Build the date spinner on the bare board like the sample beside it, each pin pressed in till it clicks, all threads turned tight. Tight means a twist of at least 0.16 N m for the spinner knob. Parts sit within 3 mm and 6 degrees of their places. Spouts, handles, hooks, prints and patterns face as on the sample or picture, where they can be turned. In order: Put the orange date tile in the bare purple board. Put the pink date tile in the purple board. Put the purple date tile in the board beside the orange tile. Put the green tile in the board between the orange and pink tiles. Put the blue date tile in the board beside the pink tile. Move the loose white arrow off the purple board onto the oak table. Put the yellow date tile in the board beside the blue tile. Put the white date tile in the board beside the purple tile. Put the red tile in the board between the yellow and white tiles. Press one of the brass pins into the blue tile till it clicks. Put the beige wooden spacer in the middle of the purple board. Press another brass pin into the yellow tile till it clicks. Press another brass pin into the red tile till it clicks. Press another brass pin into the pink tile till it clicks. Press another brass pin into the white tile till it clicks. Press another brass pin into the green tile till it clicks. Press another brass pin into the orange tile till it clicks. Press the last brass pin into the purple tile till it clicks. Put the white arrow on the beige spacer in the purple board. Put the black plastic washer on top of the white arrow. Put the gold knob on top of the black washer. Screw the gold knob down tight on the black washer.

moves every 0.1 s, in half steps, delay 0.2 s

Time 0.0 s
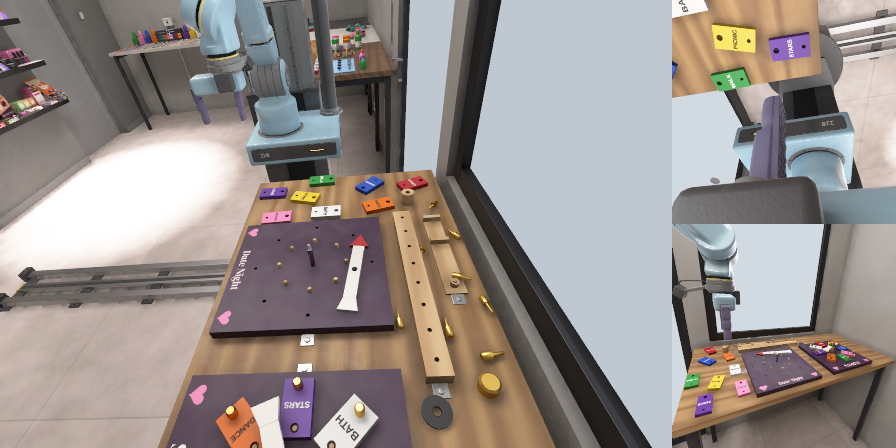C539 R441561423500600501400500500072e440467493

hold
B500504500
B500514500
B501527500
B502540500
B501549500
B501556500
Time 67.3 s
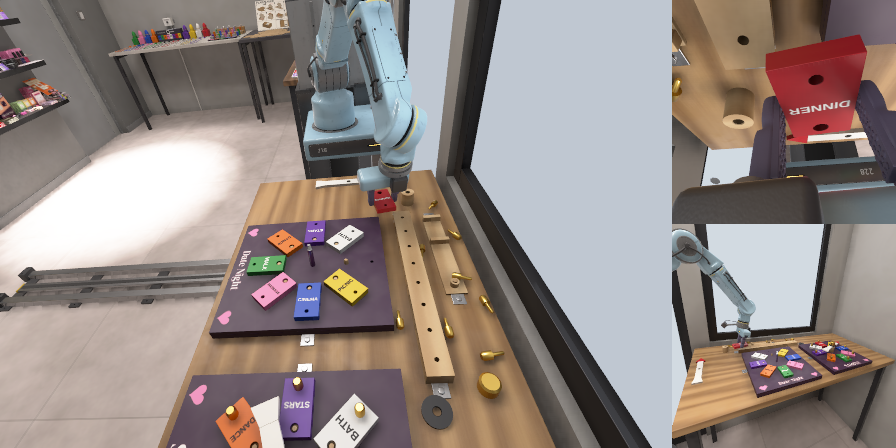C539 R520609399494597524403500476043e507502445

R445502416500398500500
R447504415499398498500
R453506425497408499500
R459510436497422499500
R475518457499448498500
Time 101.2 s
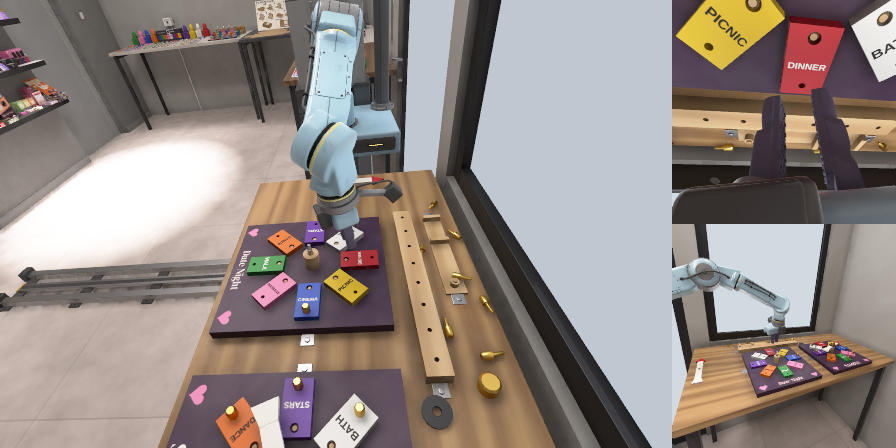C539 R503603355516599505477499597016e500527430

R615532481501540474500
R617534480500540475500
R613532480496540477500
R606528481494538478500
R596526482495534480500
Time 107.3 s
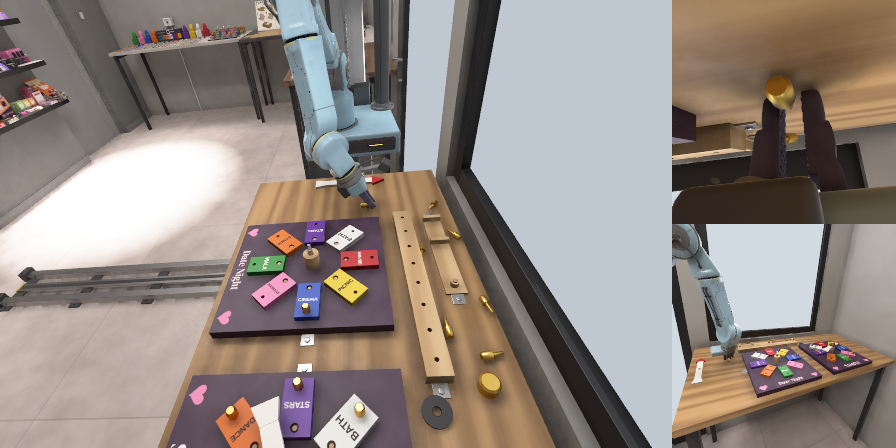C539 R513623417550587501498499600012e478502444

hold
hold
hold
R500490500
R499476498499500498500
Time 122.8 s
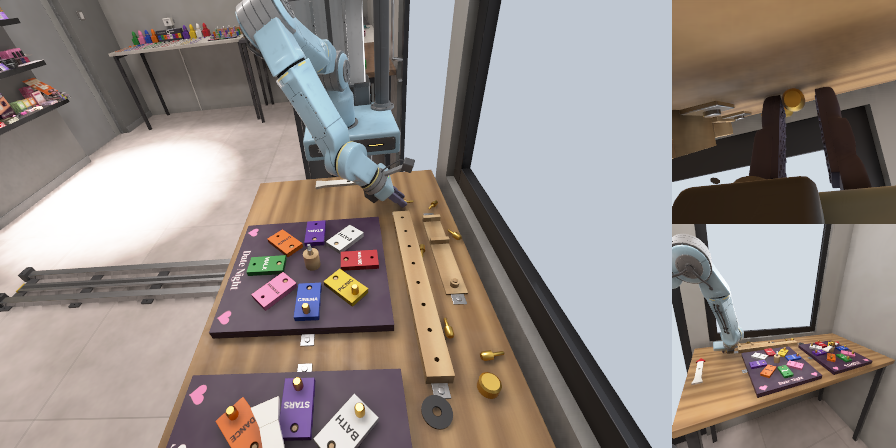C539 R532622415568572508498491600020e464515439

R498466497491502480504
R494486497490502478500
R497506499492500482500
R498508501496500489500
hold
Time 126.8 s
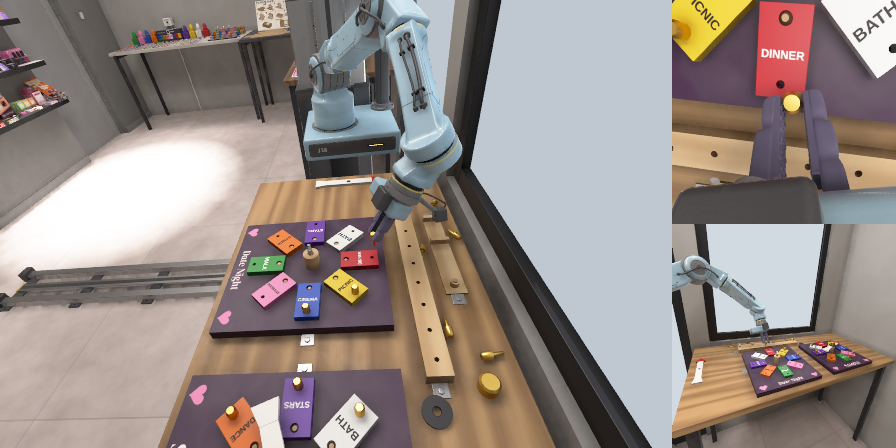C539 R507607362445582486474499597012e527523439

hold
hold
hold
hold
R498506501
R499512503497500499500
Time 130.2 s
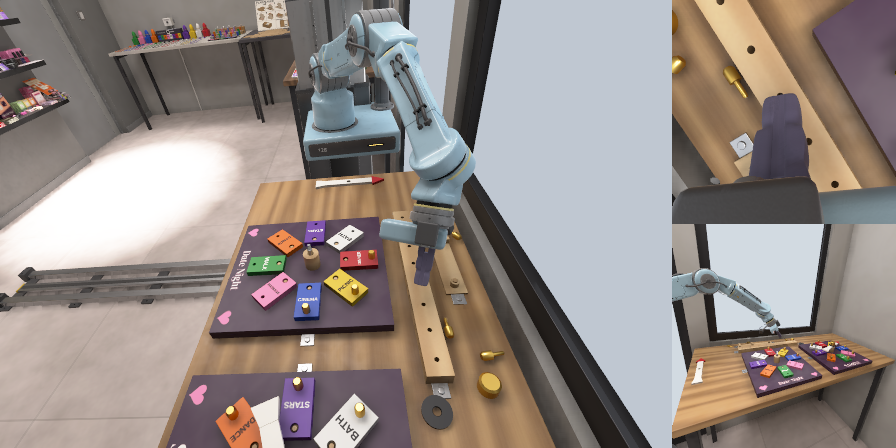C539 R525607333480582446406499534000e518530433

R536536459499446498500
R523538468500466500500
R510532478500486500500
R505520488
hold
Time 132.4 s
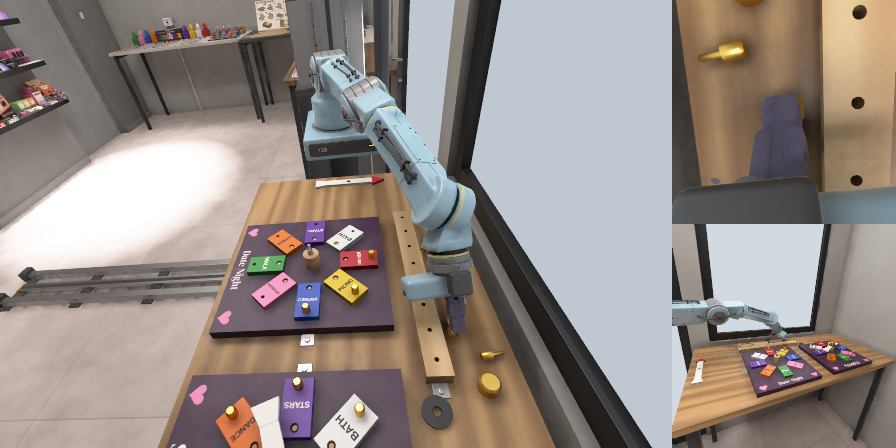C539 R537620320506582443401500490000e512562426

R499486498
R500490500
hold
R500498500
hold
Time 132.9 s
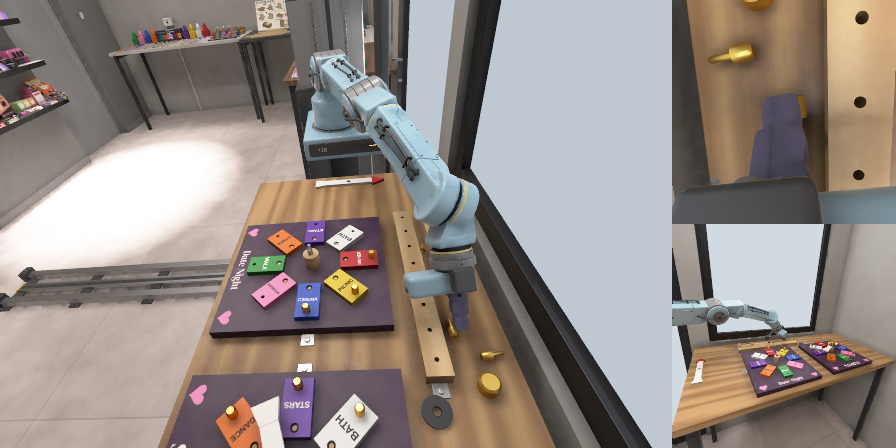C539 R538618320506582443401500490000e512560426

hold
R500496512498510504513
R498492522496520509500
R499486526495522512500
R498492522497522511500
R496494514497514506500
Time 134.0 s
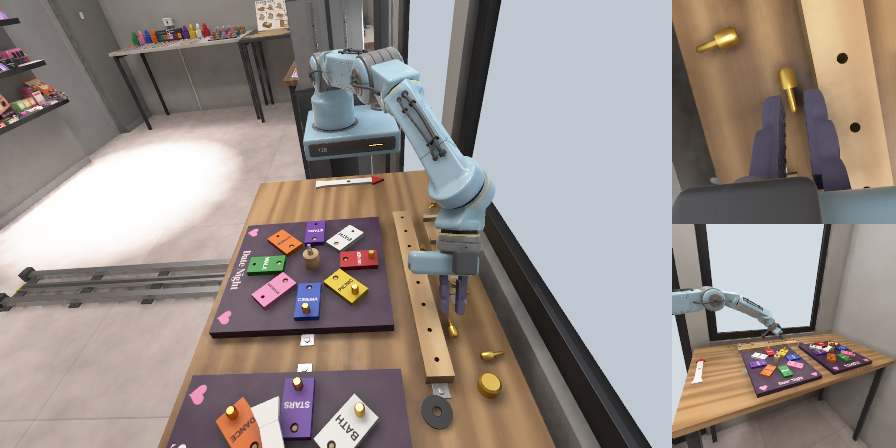C539 R537616326489580441401491507013e518547429

R500516500
R500526500
R499530498
R499528498
R498518501
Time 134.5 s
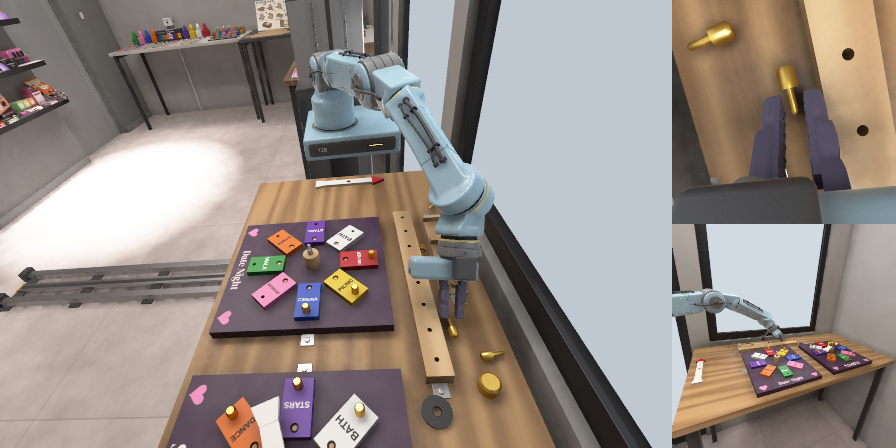C539 R537621325488580441401491508013e519551428

R498510501
R500502500
hold
R500498500500500500487
hold
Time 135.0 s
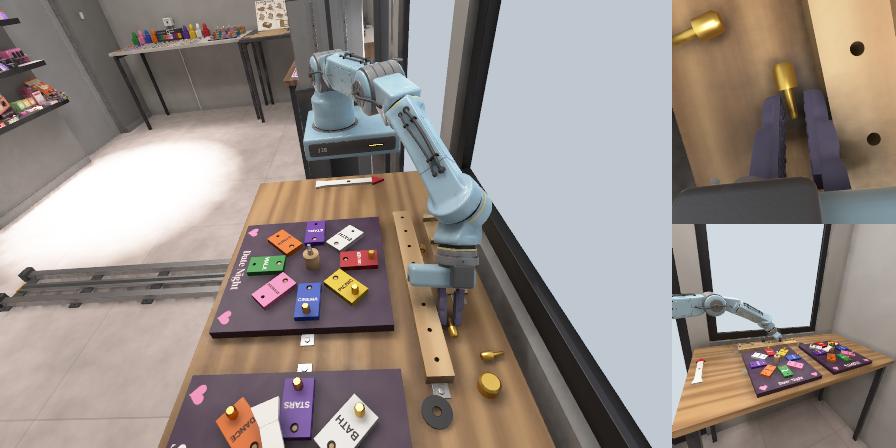C539 R537623326488580441401491508013e519553428

hold
hold
hold
hold
hold
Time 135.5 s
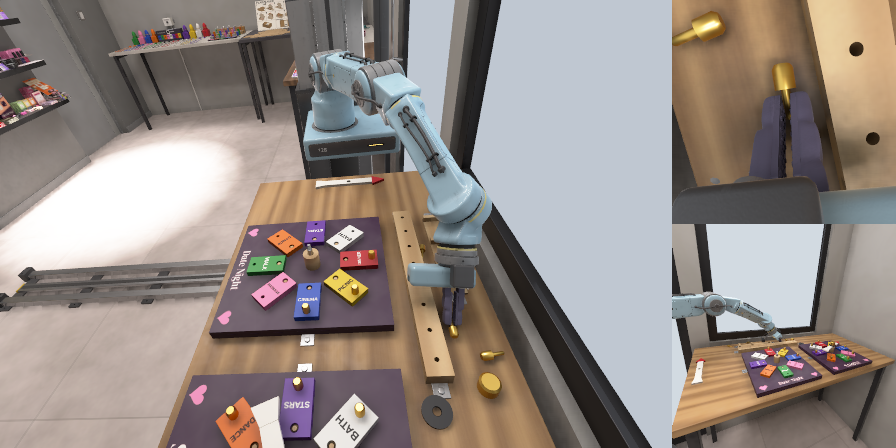C539 R537623325488580441401491508004e519553428

hold
R498484501
R498466504
R494444513500506500500e492442507
R485436527500512500500
R473448550500522500500
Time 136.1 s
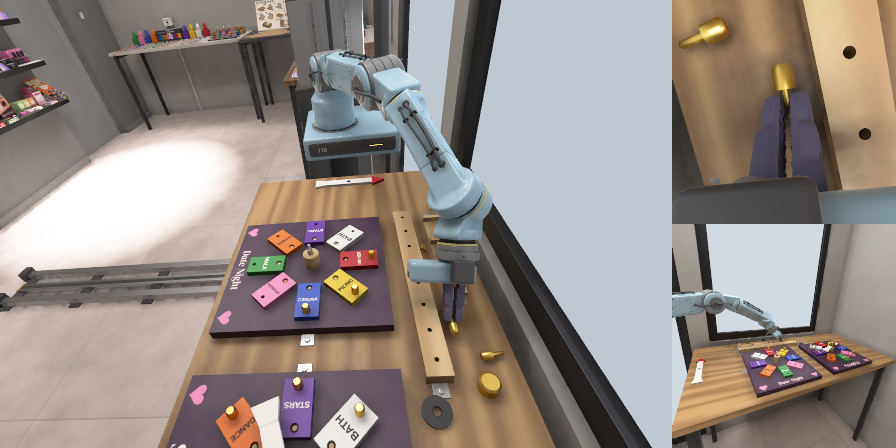C539 R537619326488580441401491508004e519549429

R464470571502532499500
R453486584503538501500
R443494599501544502500
R442500609501550502500
R440502612501552502500
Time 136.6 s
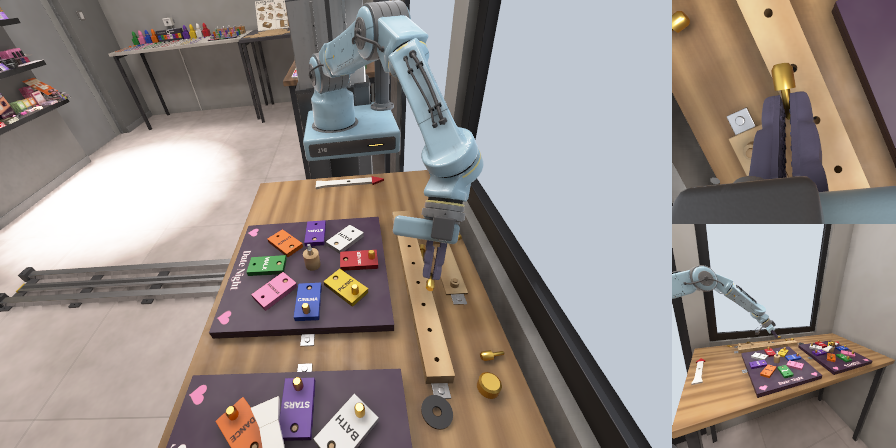C539 R527608344473580446407491535004e525521439

R440502612500550500500
R439500615500552500500
R442500613503550501500
R441502611503550501500
R441500611501550502500e504470528
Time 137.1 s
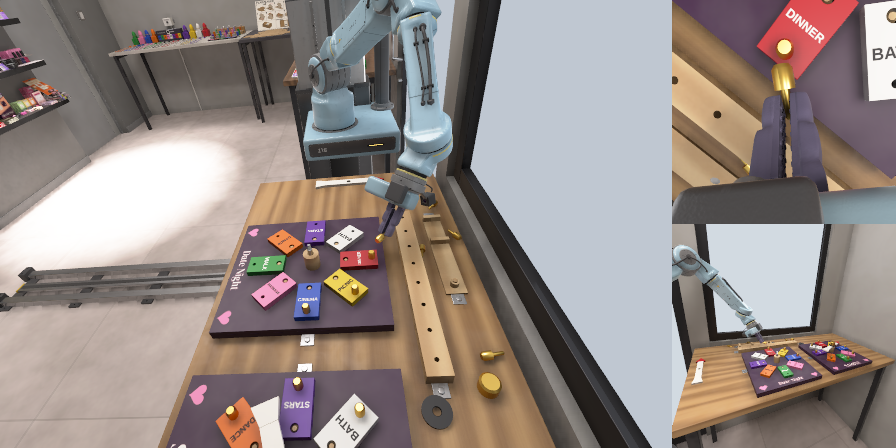C539 R512608372452579462430492571004e533510450

R444500612501550502500
R445502614502550499500
R446502611502550499500
R448516603501546502500
R461542582501536502500
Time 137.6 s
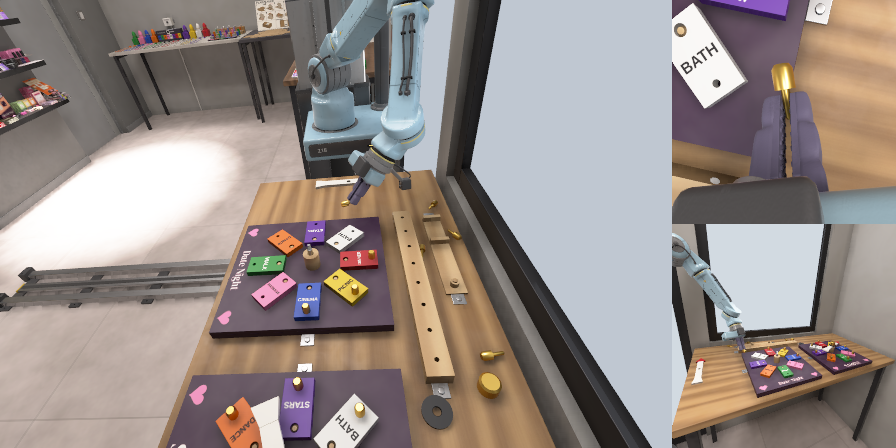C539 R497607403441580488469491595004e535501458

R476554555500526500500
R489548525502512499500
R498532508502504499500
hold
R500502500
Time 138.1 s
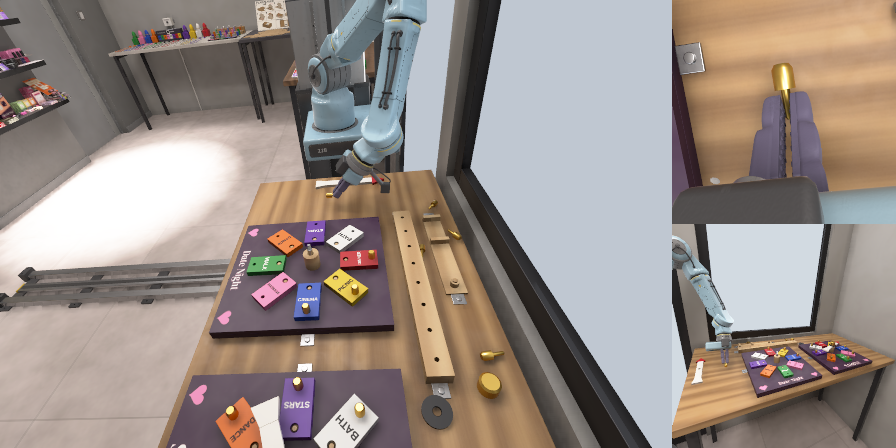C539 R488617422439579506498491600004e536505456

hold
hold
R500504500
R500508500
R500512500
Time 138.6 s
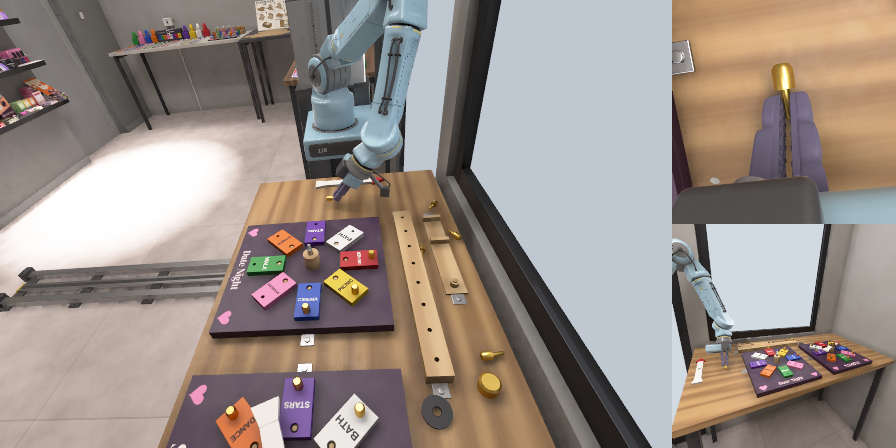C539 R488619422440579507499491600004e536506455

R500514500498500501500
R499514498
R500512500
hold
hold
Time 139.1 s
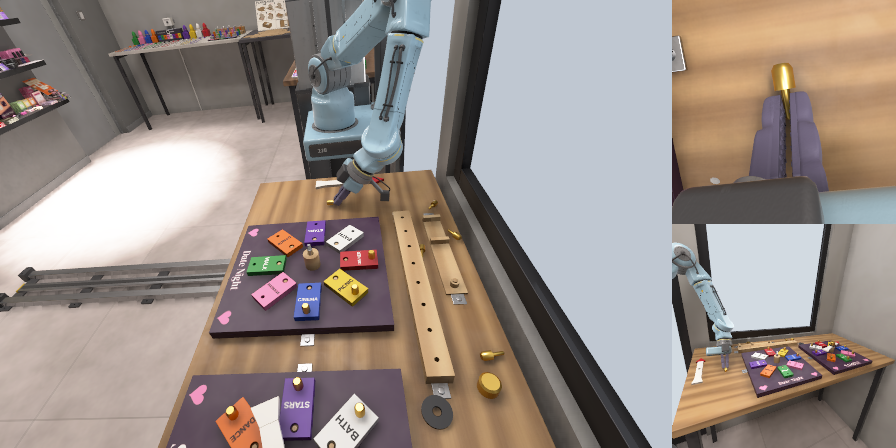C539 R488622422439579506499491600004e538509453

hold
R500500500500500500510
R500500500500500500506
hold
hold
hold
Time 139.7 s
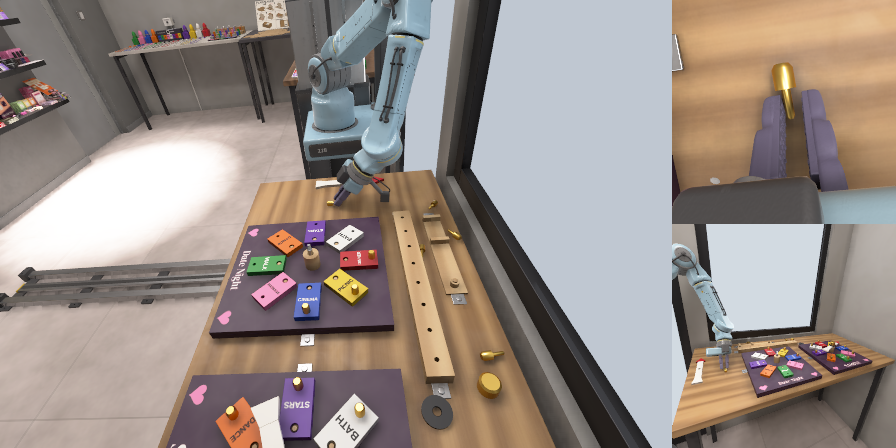C539 R488623422439579506499491600016e538510453

hold
R501484497
R500468496500500496500
R496470498501500474500e436444504
R495480498503500452500e392432497
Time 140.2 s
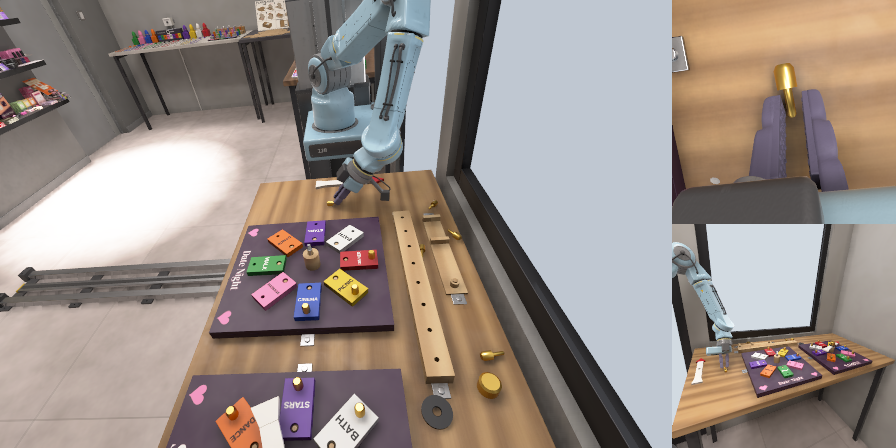C539 R488619422440580506499491600012e536507454

R494486497502500446512e373438496
R496492498499502450500e375452495
R496496498498502453500e377468494
R497500499499500454500e380480495
R497500499500500456500
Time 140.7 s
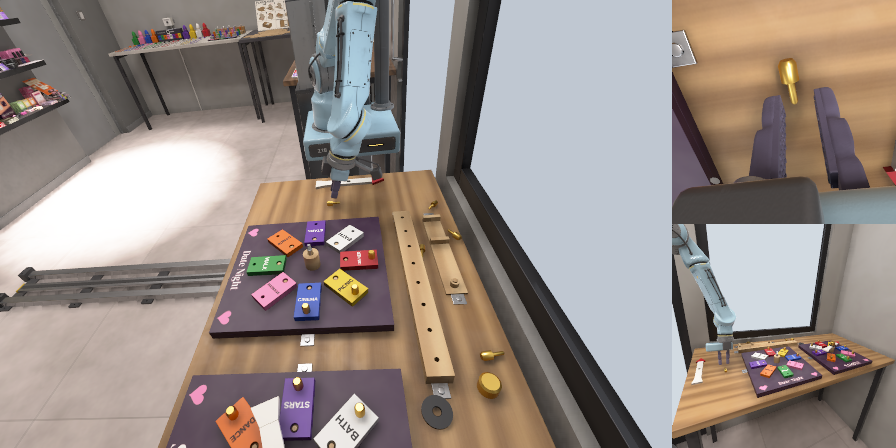C539 R487616421481598507496492600024e505492454

R497498499500502456500e377498498
R497498499499502454500e379504502
R497498499498502453500e383514504
R496498498500502452500e387522507
R497496499500502452500e395530505
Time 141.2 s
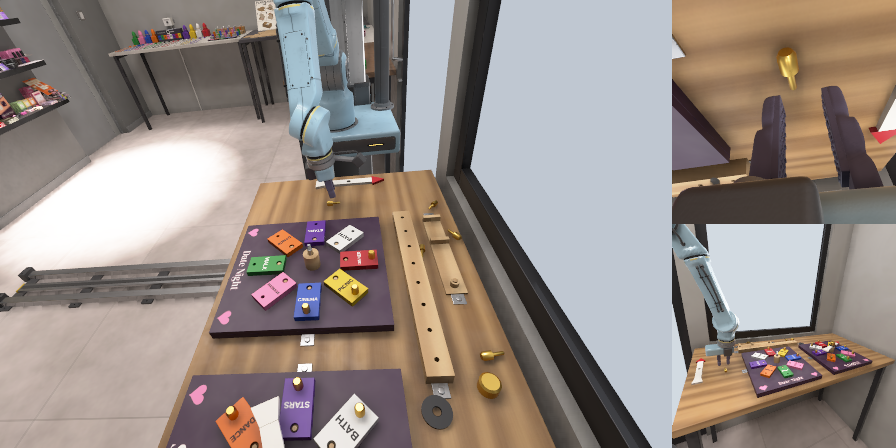C539 R486615421519598506495495600024e479491454

R497498499499504441500e387544504
R495498498499506429500e388562497
R492500498500506431500
R494508497497504451500
R497514499498502471500
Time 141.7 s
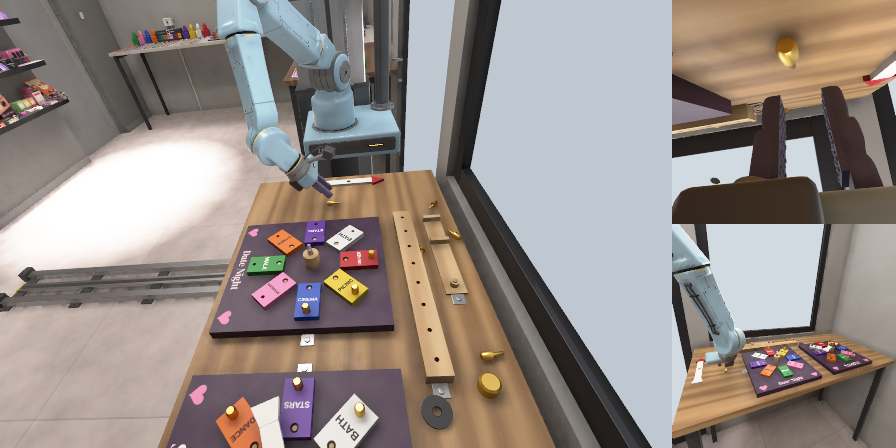C539 R485614421568574503497498600024e450501455

R500510500
R500504500500500496500
hold
hold
R498512501501498502500
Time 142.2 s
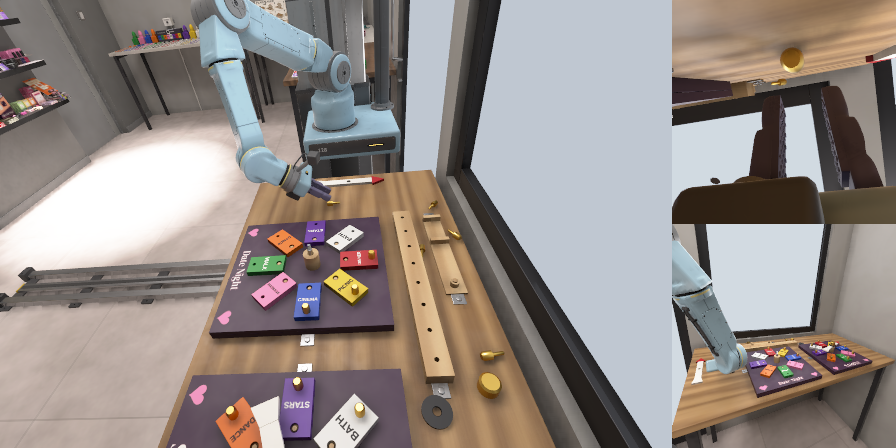C539 R485616420580560501498500600024e436512455

R499524503501496502500
R499528503
R499524503
R498514501
R500504500
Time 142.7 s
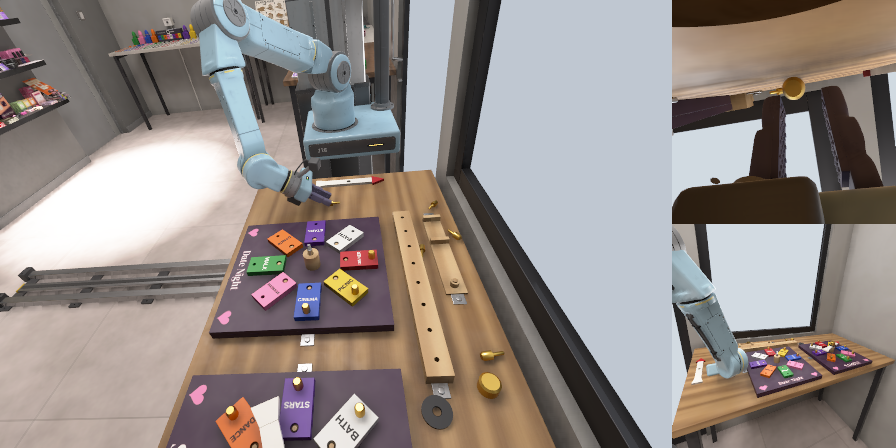C539 R485621421580560503497500600024e435515453

hold
R500500500500500500482
R500500500
hold
hold
hold
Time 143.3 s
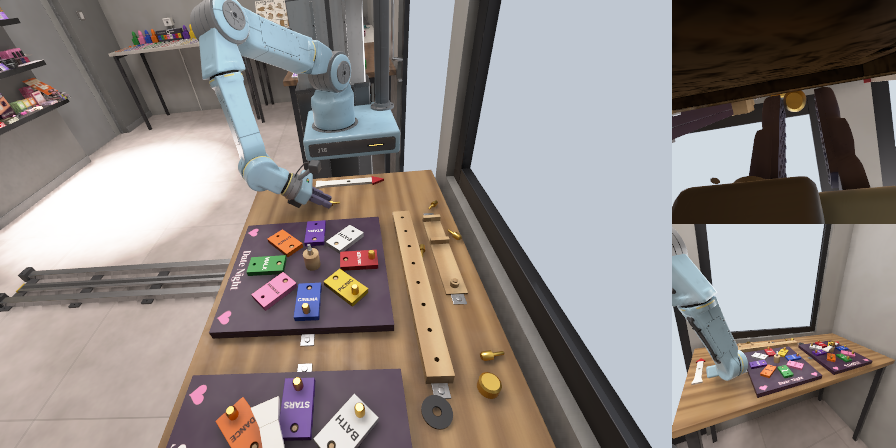C539 R484622421580560503497500600014e435517453

hold
hold
hold
R500484500
R499466498
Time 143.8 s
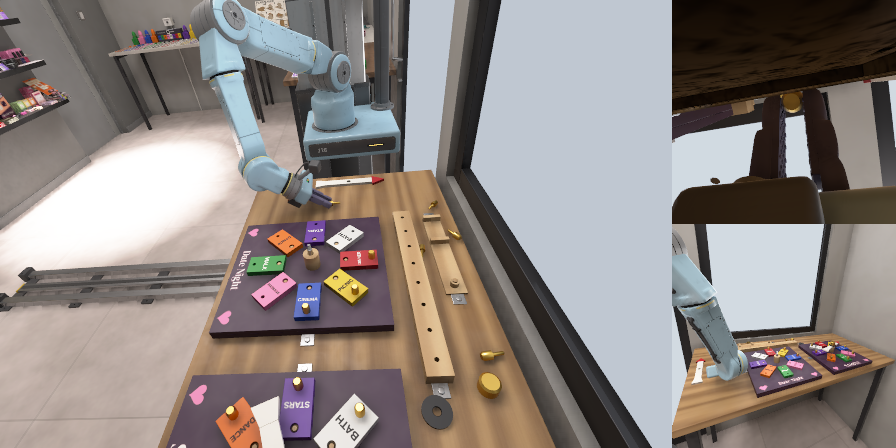C539 R484622421580560503497500600012e435517453

R496446489499498507500
R490436471500494516500
R480450440498488533500
R469472412495482551500
R462490393492480562500
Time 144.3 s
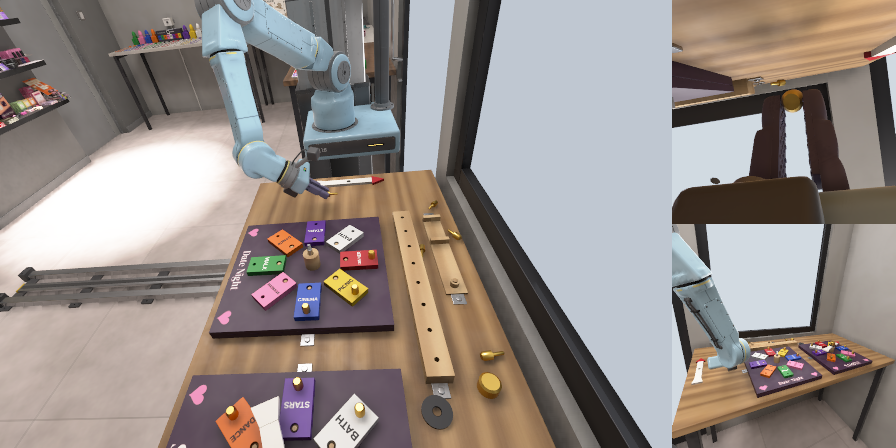C539 R483612418576565504495500600012e441507455

R457498384489480566500
R456500382485480566500
R456500378483478567500
R457498380480480566500
R454498379476480564500
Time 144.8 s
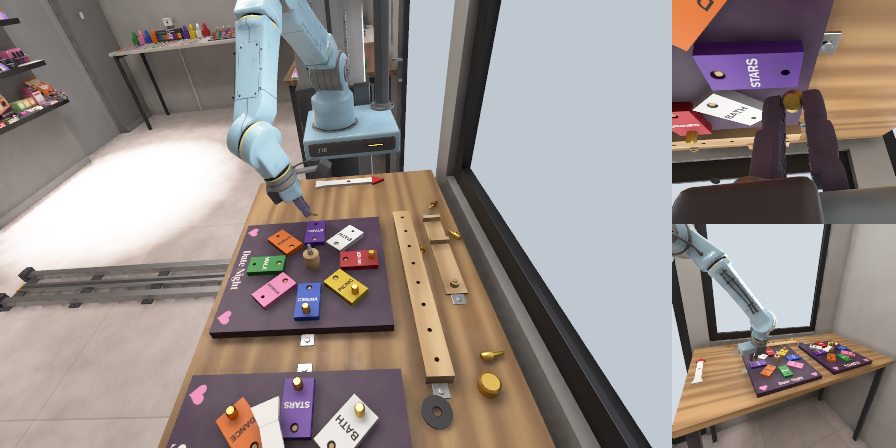C539 R471608386522597507474499597012e475506442

R456496378474478563500
R455496376472478564500
R461498386473480557500
R466502400473482550500
R479512434481488531500
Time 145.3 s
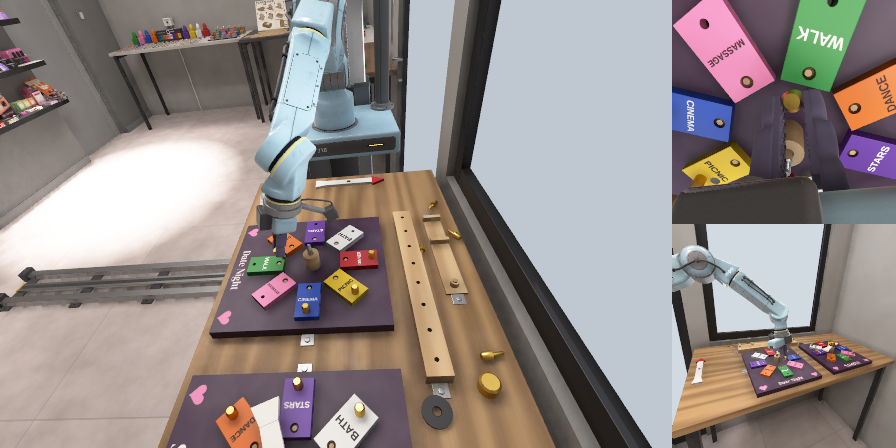C539 R460606357470594487458499591012e492519433

R489518465489494518500
R492514486
R498510497499498503500
hold
hold
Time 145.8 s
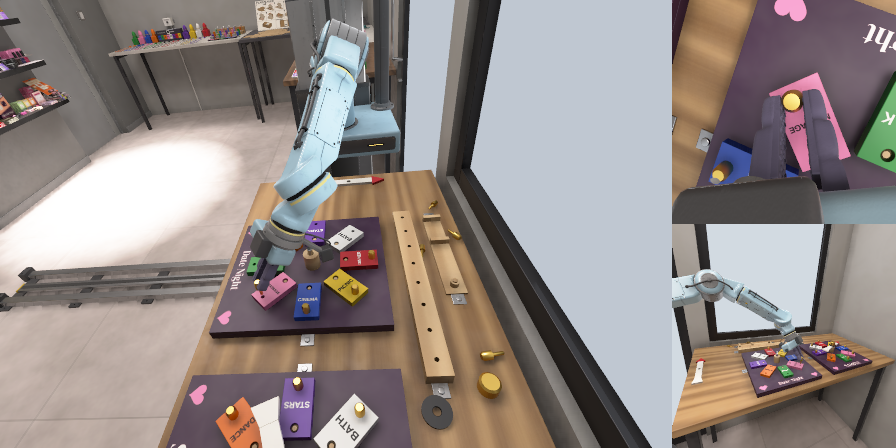C539 R454609341448580470449499586012e500534428

hold
R500500500
R500502500499500498500
R499508503496500498500
R499512503496500498500
R501518502
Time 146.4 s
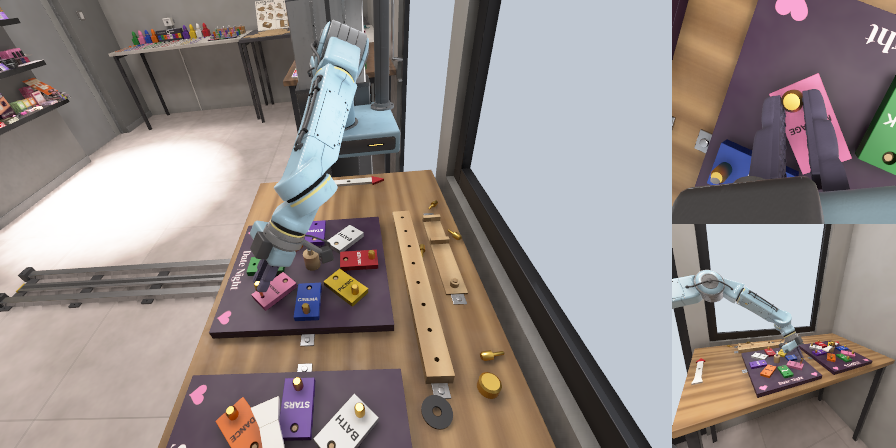C539 R454609341449580469449500586012e500534428

R500522500
R500526500
R500532500
R500534500
R501530502
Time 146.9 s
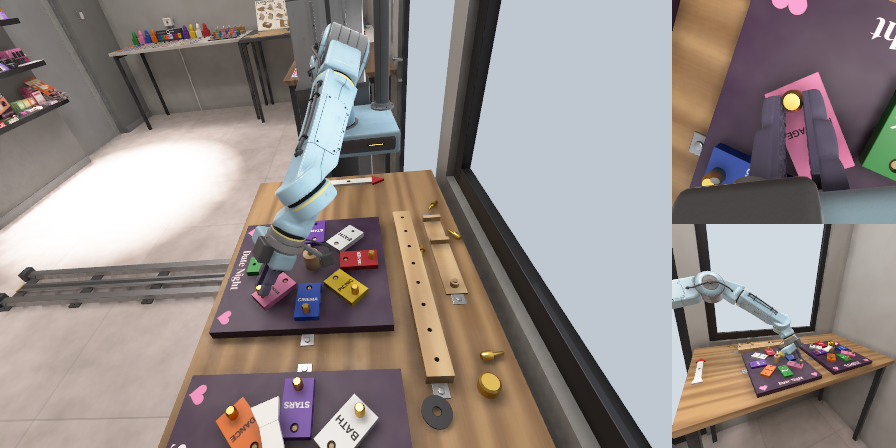C539 R454613341449580468449502586012e500535428

hold
R500530500
hold
hold
R500514500
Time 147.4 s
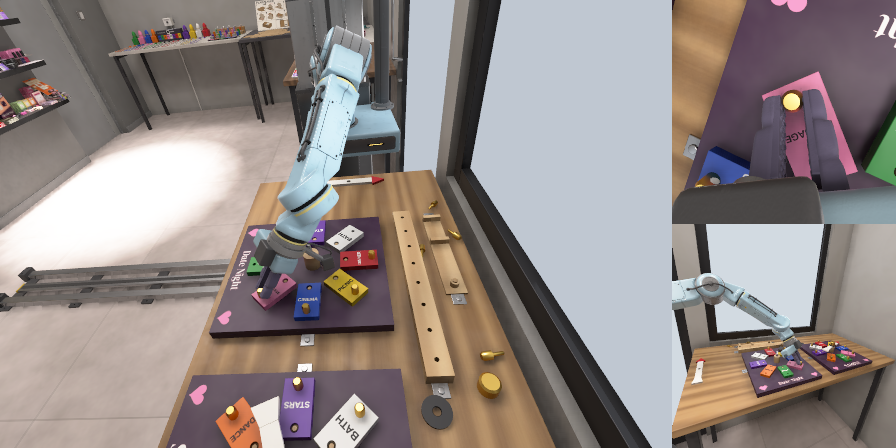C539 R454614341448579467449502586012e501537427

R501496502502500496510
R501494502501502497508
hold
hold
R498498501
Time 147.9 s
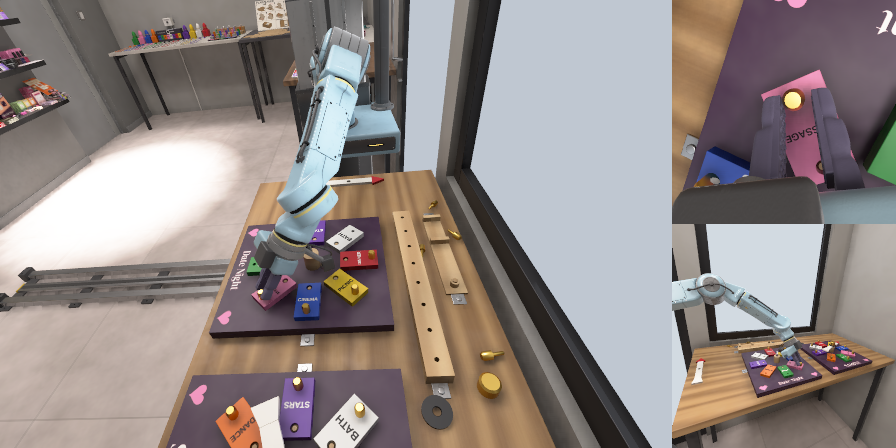C539 R454615341449580469449501586020e500537427

hold
hold
R498486501
R498476501
R495472503503500501500
R491480505
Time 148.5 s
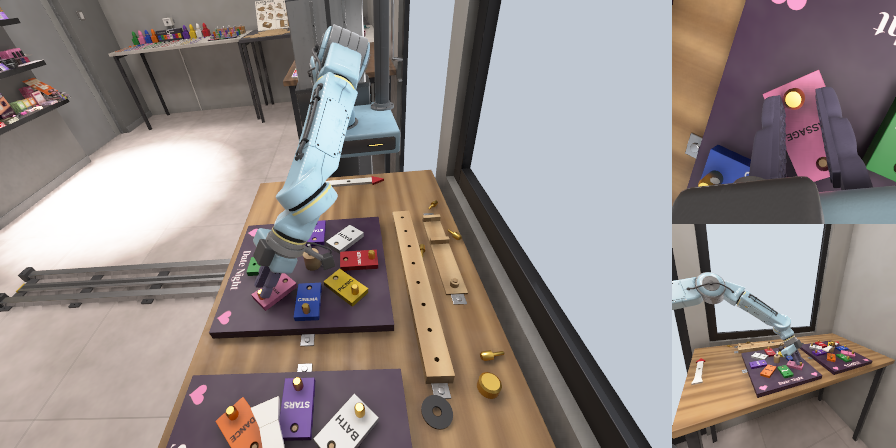C539 R454613341449580469449502586020e500536427

R487492505503502501500
R487508505
R490524503501502502500
R497526502
R501526502
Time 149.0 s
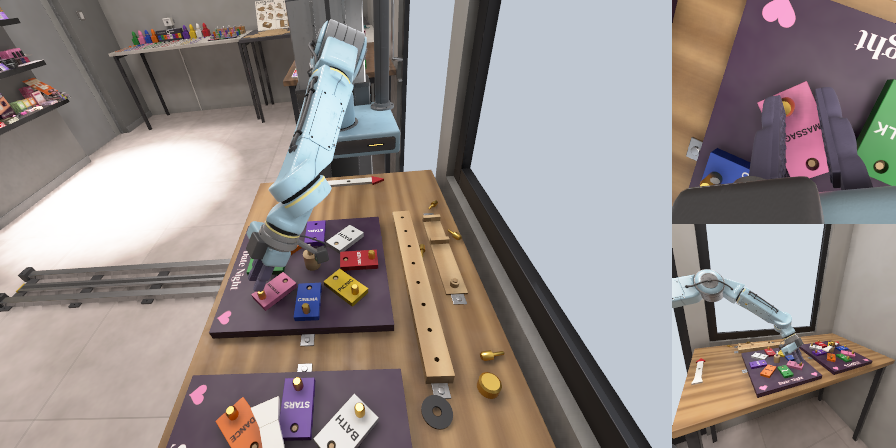C539 R452611342448581471450500587020e499533428

R501534502
R501536502
hold
hold
R500542500
R500546500
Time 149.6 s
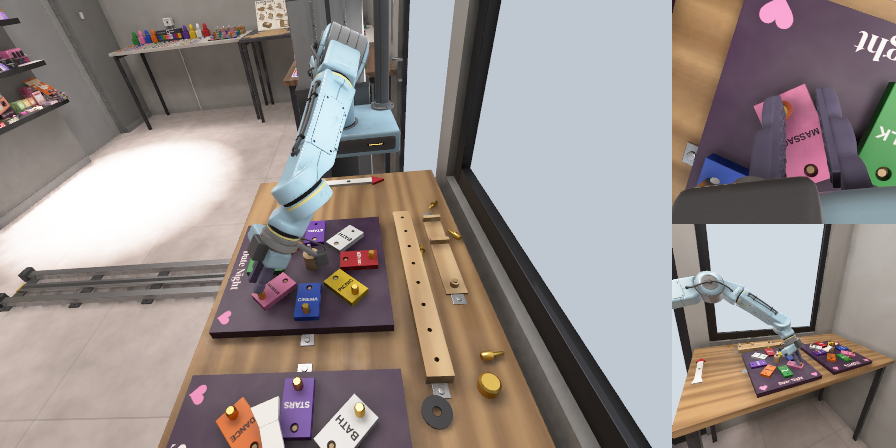C539 R451612342447579469450500587020e500535428

R500548500
hold
hold
R500554500
R500560500
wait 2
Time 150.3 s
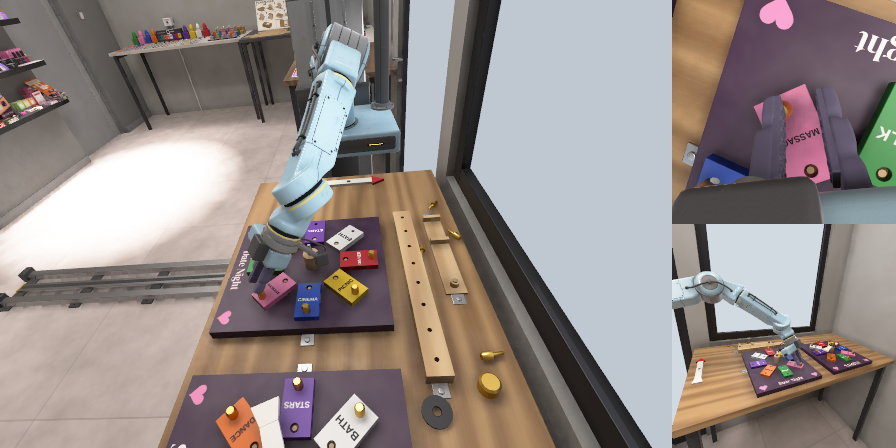C539 R451612342447579469450501587020e500536427

R500544500
R500524500
R500496500
R501464502504498495500
R506430499502492496500
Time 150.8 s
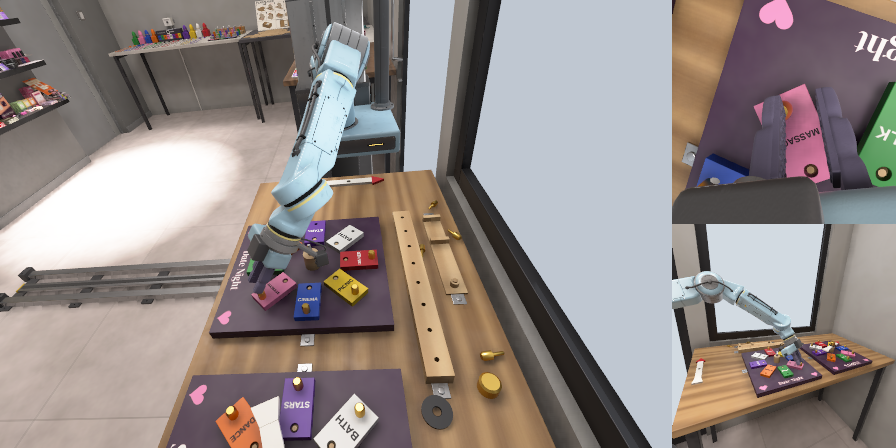C539 R451612342447579470450500587020e500535428

R516422496503482494519
R534444487511460487500
R552460482518436483500
R560476484522426483500
R563490490523426484500
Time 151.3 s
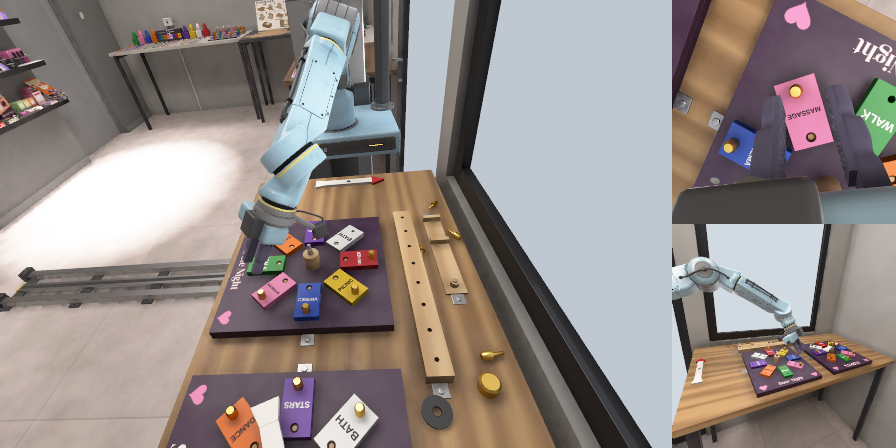C539 R457596340461586466432499573039e491520433

R563496494524426486500
R564500507529424490500
R565500521531420494500e473530490
R563500533531420498500e491524492
R561498546531416506500e512512493
